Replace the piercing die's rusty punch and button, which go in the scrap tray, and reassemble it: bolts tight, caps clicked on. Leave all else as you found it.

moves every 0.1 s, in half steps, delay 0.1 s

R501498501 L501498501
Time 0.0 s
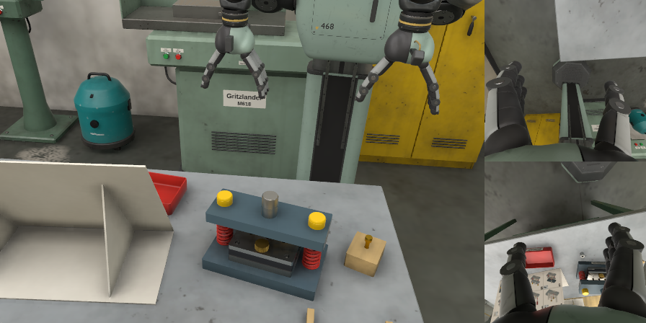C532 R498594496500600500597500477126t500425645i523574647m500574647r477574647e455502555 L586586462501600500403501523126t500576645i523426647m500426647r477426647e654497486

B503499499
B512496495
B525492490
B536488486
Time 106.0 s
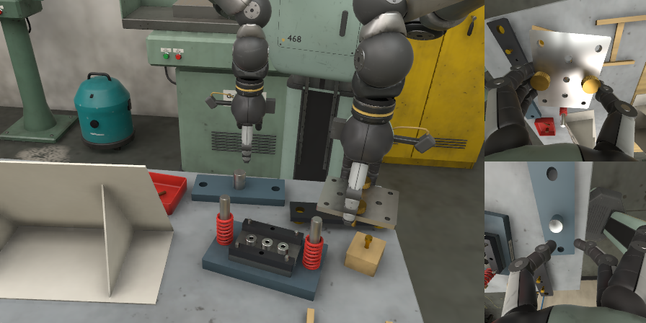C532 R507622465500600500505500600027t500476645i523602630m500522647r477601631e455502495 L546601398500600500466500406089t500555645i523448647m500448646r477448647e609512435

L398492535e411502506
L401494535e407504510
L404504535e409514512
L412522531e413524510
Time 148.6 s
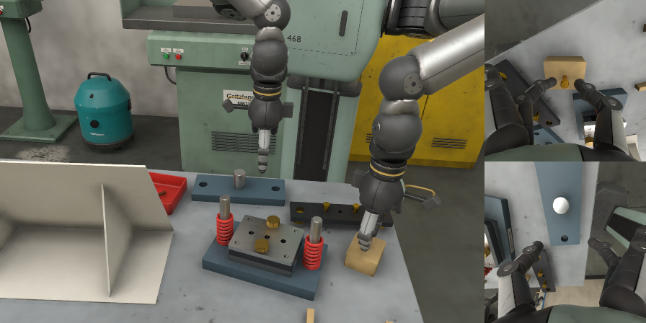C532 R517622461500600500506500600073t500454645i523602630m500545647r477601631e463503489 L566634408500600500445500417025t500523645i523399630m500480647r477398629e628528431

Lt500496500m500505500
Lt500496500m500505500
Lt500496500m500505500
Lt500496500m500505500
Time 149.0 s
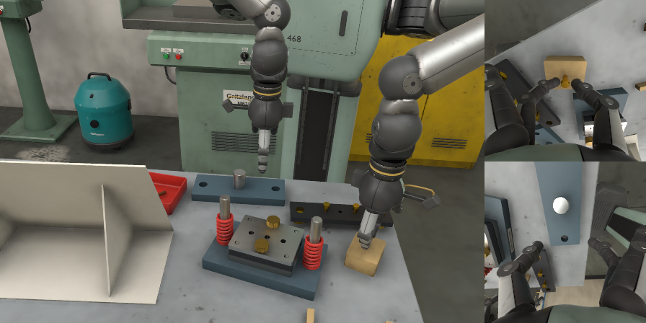C532 R517622461500600500506500600073t500454645i523602630m500545647r477601631e463503489 L566634408500600500445500417014t500518645i523399630m500486647r477398629e628528431

Lt500496500m500506500
Lt500498499i500499499m500504498
Lt500495498i500501501m500510495r500503503
Lt500491496i500504503m500515492r500506505
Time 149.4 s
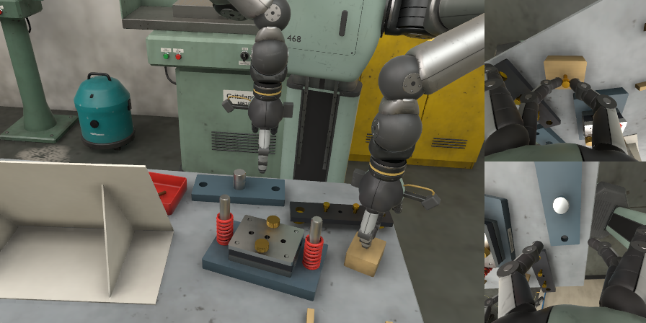C532 R517622461500600500506500600073t500454645i523602630m500545647r477601631e463503489 L566634408500600500445500417010t500516645i523399631m500488647r477398630e628528431

Lt500490496i500507506m500516493r500506505
L499496501t500489496i500507505r500506505
L499490501t500490496i500506505r500506505
L499478501i500507505r500507505
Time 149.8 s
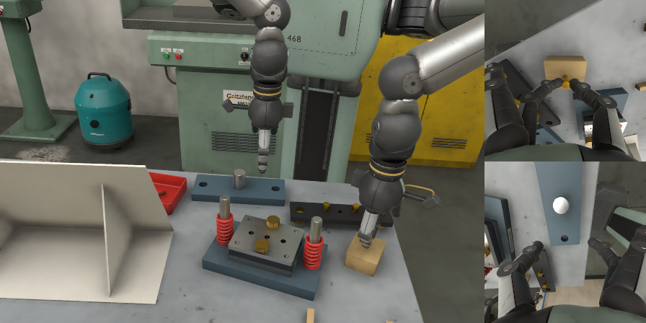C532 R517622461500600500506500600073t500454645i523602630m500545647r477601631e463503489 L566633408500600500445500417008t500515644i523407637m500489646r477405636e628527431

L500462503i500507504
L499450507500498500500i500504503
L498442514500494500500i500503502r500504503
L492452536500482500500i500503502r500505503
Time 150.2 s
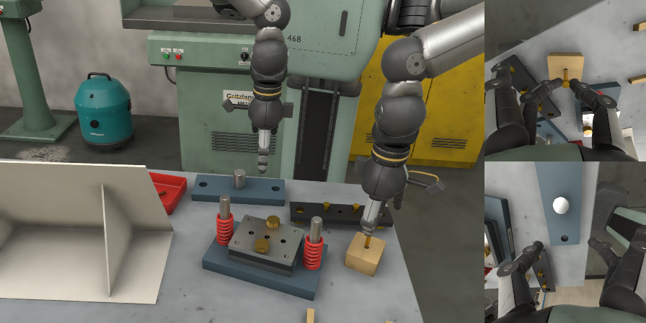C532 R517622461500600500506500600073t500454645i523602630m500545647r477601631e463503489 L566624409500600500447500415008t500515644i523412641m500489646r477411640e630523433

L485478567500466500500i500501500r500503502
L479502589500456500500
L478516596501450499500i500501500r500501500e483508492
L478518588501454499500i500504502r500501500e475506491
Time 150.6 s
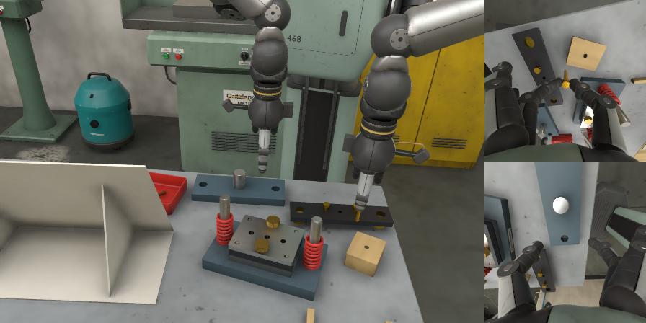C532 R517622461500600500506500600073t500454645i523602630m500545647r477601631e463503489 L562623426500600500475500403008t500515644i523414642m500489646r477414642e630523433

L481516572501462501500e477508493
L488510552501474501500i500504502r500503501e484508494
L497504524e493506496
L499500507i500503501r500505502e496504499
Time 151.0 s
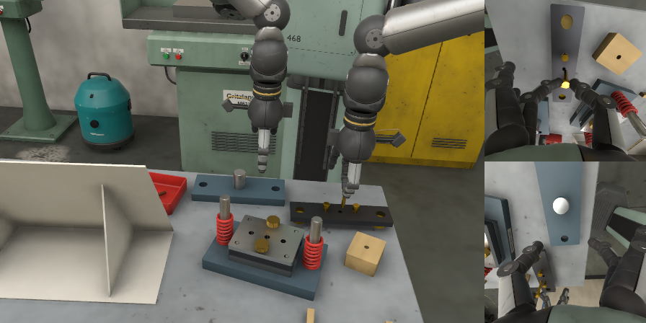C532 R517622461500600500506500600073t500454645i523602630m500545647r477601631e463503489 L559625436500600500494500400008t500515644i523419644m500489646r477418643e626524432

Li500503501r500505502
R500498503
L499500501
L497504503501500499500
